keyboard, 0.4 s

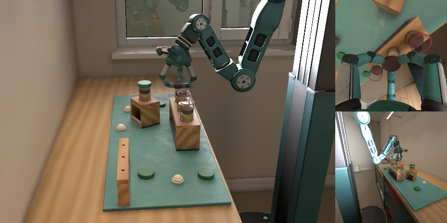R 41 497 1357, -1 100 1, 92 1 39, 33, tips 0 -24 136, 21 12 136, -21 12 135. Base. Camera 703, 0 40 92, 100 0 0

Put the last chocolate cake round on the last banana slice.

> d17 f3 s6 q1 x3 thumb 0 -1 0 index 1 1 0 middle -1 0 1
